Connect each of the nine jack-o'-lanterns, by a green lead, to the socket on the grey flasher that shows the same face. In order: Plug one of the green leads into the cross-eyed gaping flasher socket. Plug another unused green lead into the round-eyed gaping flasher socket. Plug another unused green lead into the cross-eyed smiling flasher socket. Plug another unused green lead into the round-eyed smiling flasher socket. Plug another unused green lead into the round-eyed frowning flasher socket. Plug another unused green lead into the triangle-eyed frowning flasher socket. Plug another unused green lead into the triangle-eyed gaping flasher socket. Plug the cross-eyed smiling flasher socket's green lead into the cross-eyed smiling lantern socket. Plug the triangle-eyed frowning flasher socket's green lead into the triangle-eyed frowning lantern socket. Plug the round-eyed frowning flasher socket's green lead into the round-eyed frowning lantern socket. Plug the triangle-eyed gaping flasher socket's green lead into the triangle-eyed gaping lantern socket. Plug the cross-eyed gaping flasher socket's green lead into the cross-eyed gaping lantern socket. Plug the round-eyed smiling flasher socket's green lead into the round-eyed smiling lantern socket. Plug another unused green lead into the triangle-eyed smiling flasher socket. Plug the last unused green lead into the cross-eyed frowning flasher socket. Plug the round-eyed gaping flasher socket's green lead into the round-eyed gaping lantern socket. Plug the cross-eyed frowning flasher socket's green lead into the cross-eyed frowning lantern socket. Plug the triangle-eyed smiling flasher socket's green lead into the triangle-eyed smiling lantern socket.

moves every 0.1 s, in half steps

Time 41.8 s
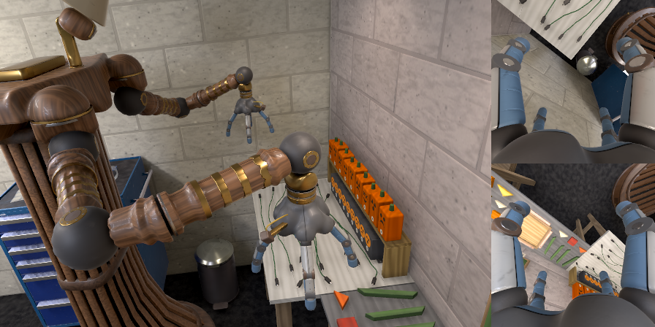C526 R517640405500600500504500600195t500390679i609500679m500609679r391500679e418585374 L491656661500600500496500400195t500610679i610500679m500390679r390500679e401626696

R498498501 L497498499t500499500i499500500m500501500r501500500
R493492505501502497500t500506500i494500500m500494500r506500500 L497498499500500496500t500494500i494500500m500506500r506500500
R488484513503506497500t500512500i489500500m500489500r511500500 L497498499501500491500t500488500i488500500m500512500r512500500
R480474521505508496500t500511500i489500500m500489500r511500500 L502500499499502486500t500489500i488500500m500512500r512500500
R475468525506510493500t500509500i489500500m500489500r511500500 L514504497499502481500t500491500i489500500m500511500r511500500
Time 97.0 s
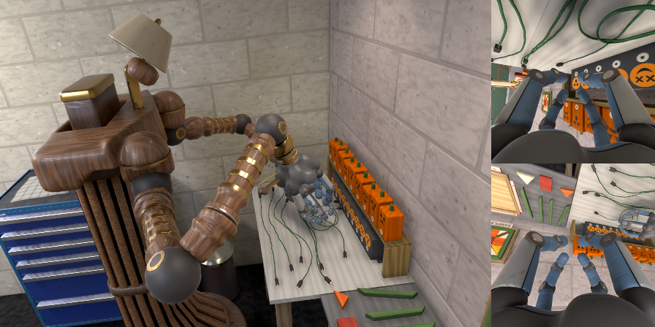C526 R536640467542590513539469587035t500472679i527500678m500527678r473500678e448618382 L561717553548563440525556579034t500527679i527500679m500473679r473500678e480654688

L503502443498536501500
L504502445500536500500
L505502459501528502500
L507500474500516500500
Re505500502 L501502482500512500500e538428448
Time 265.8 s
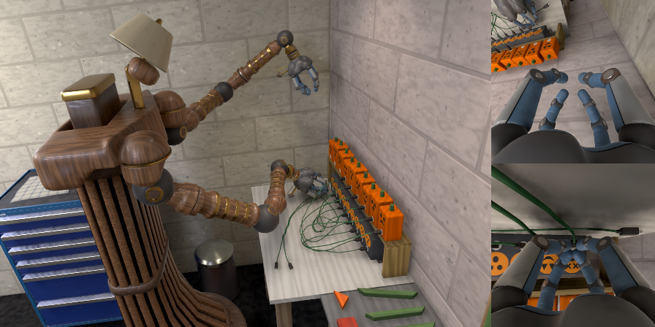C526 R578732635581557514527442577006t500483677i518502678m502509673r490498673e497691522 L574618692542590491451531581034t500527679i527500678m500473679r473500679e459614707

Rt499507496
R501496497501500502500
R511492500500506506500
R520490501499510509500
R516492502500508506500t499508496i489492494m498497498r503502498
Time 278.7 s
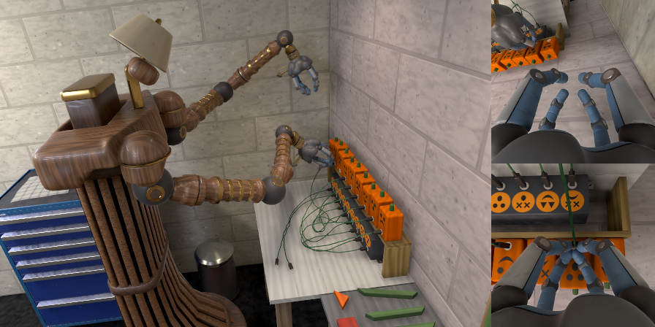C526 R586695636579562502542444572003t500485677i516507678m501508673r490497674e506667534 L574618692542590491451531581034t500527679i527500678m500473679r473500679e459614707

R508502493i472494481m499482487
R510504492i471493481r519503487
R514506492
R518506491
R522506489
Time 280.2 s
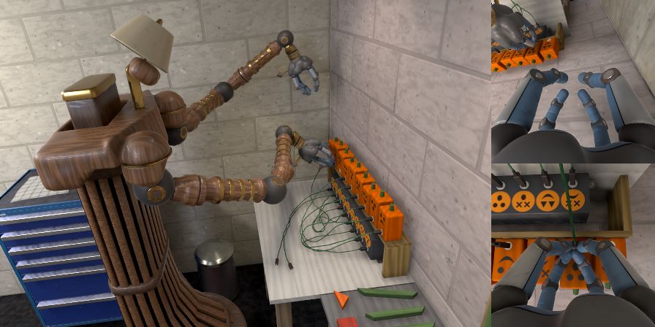C526 R586695636579561502542444571002t500485678i516507678m501507673r490497674e507667533 L574618692542590491451531582034t500527679i527500678m500473679r473500679e459614707

Rt500507496i487496493m500495497r506502497
R497498497t500502499i495498498m500498499r502501499
R500498496t500499500i501500500m500501500r500500499
Rt500499500m500501500r499500500
R499496496t500498500i501499500m500502500r498500500 L496500495
R495494498t500498500i502499500m500502500r498500500 L494504485499502498500
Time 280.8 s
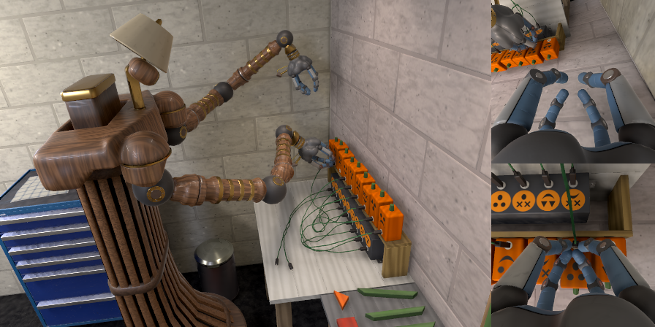C526 R586695636579561502542444572007t500483678i519508679m501510674r488497675e507667534 L574618692542590491451531581034t500527679i527500678m500473679r473500679e459614707

R492492497t500494500i506498499m500507501r494501501 L489510472499506498500
R485482495t500492500i509495499m499512503r489502502 L481518458499510498500
R479472491t500492500i507494500m499513504r488502503 L474526446499514496500
R471462477t500495501i504495501m499511504r491502503 L468534431499518496500e487542510
R465456460r494501502 L465538419499522496500
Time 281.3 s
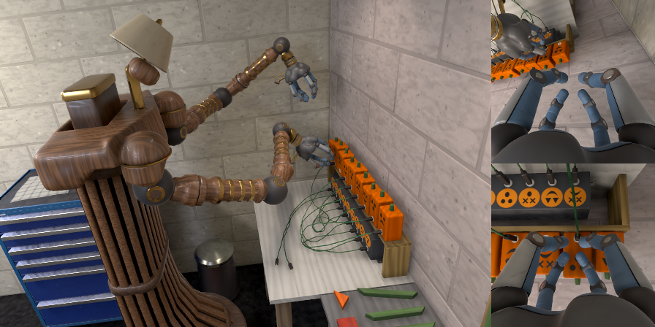C526 R582690634579561502542444572030t500474678i527502679m500523677r476499677e508666531 L569625679544589486461533586034t500527679i527500678m500473679r473500679e455622709

R461454436500498504500i500498500m500504501 L465540413498522494500
R462458416500496506500 L464544411496524495500
R466462404499496507500i500499500e519514423 L463544412494524496500e496558500
R469466400499496509500e517512424 L463542412494524496500e494554496
R468468399500496511500e511514425 L463542413496524495500e500554494
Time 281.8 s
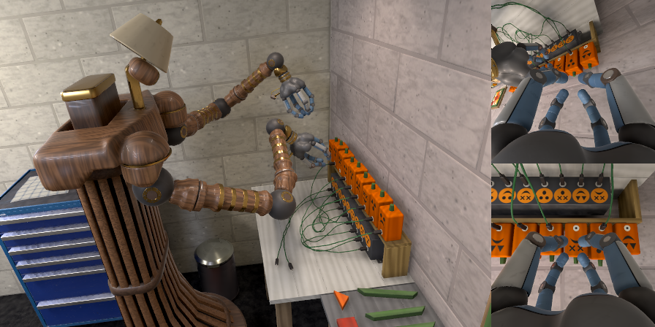C526 R572679611576565505541446573034t500473679i527500679m500527678r473500678e513671511 L559637655544586474482537591034t500527679i527500678m500473679r473500679e453638710

R468468399498496512500e507512426 L463544413497524497500e503554490
R470468398497496510500e504510429 L463544413495524498500e504554488
R470470398497496510500e500512431 L463544413495524498500e505556485
R470470398497496510500e499510434 L463544413494524496500e507554484
R470468398497496510500e500500431 L465544413494522496500
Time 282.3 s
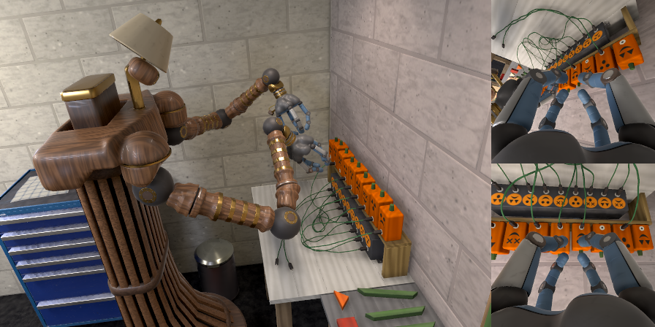C526 R564671584570571509542450576035t500473679i527500679m500527678r473500678e513675489 L550650631541583462504540591034t500527679i527500678m500473679r473500679e453652707

R468468399498496512500e510470412 L466544415495522498500
R468468399498496512500e514446395 L466546415495524498500
R467468397497496510500e507444394 L464548415495524498500
R464468398498496512500e499444395 L464548415495524498500
R461466402498494512500e492440393 L465550417494524496500
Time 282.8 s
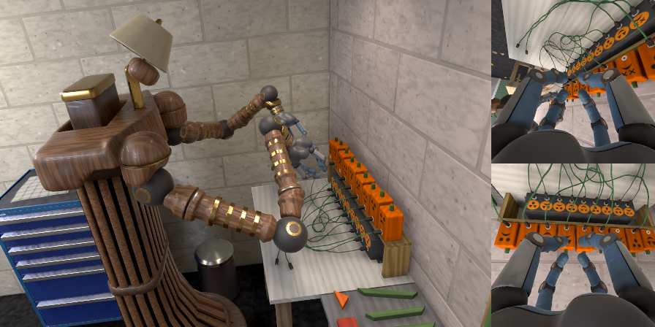C526 R555663556563577511542455578035t500473679i527500679m500527678r473500678e514664461 L540663607533580450525544586034t500527679i527500678m500473679r473500679e455666701

R460464404498494512500e486426389 L465552419495522498500
R457464403498494512500e476408380 L465554419495522498500
R453464405498494512500e464398377 L465554419495524498500
R450464406498494512500e449394378 L468554420493522499500
R448464409498494512500e433392376 L468554420493522499500
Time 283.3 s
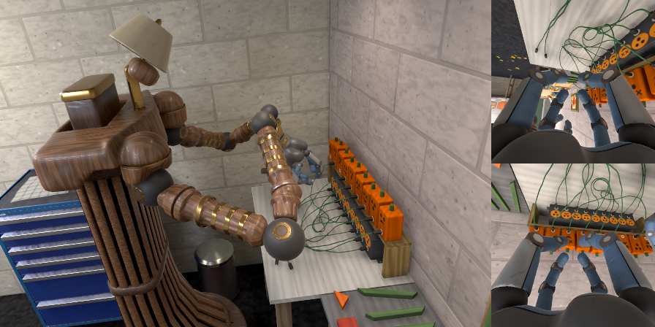C526 R543654531556582512541460582035t500473679i527500679m500527678r473500678e506639428 L531679584523576439544548576034t500527679i527500678m500473679r473500679e456681692

R448464409498494512500e418390382 L466556421495522498500
R448462409498494512500e400390389 L467556423496522500500
R447462409498494512500e394414402 L466554421494524500500
R445466412498494512500e407468423 L468556420494522500500
R453468420497494510500e422498441 L469556422496522500500
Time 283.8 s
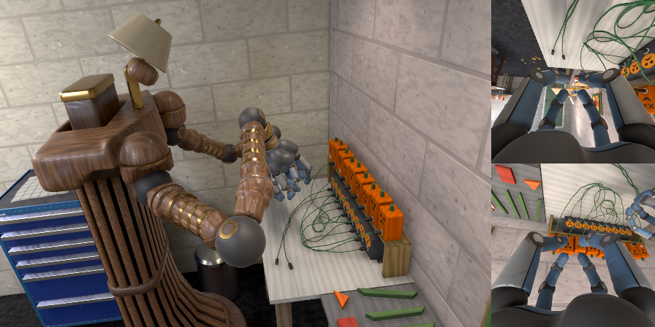C526 R528644506548587513540465585035t500473679i527500679m500527678r473500678e480617399 L522695561509572431560551562034t500527679i527500678m500473679r473500679e458694681

R458472428497496510500 L469556422495522498500
R465474439499496507500 L469556422493522499500
R470478452499496507500e442488467 L467554423494522500500
R475484465e441466472 L468556425494522500500
R481486475e457472483 L470556426494522500500
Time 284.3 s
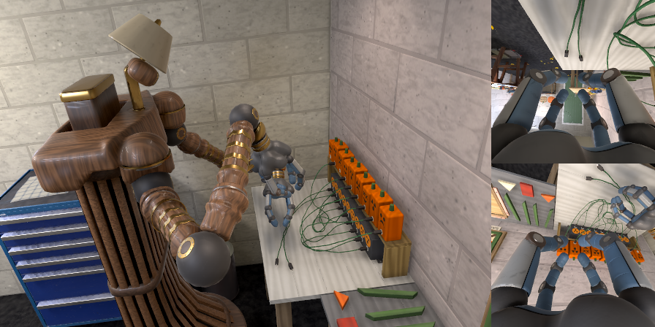C526 R519639490542590514539469587035t500473679i527500679m500527678r473500678e462614388 L513711539494568427572554544034t500527679i527500678m500473679r473500679e461704668

R489492489 L474552435496520500500
L479548442496516501500
L485542452496512501500
L487536462496510500500
L490526474497506499500
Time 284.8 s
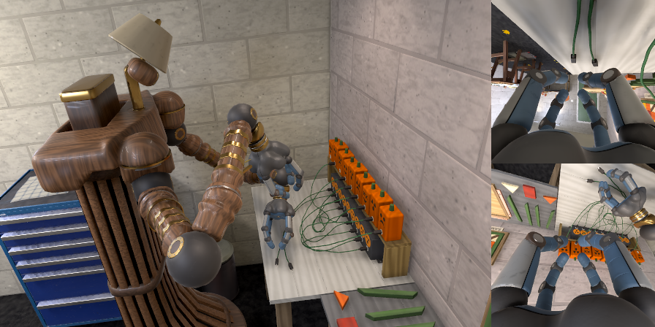C526 R518638488542590513539469587035t500473679i527500679m500527678r473500678e459613387 L508724523481565426577556530034t500527679i527500678m500473679r473500679e464709657

L493518483500504500500
L494510491500502500500
hold
hold
hold
hold
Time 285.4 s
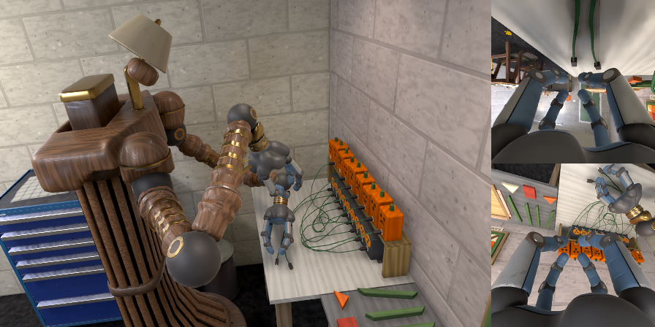C526 R518638488542590513539469587035t500473679i527500679m500527678r473500678e459613387 L507727520480565426578556528034t500527679i527500678m500473679r473500679e465709655

hold
hold
R498498505 L500500504
L500500506
hold
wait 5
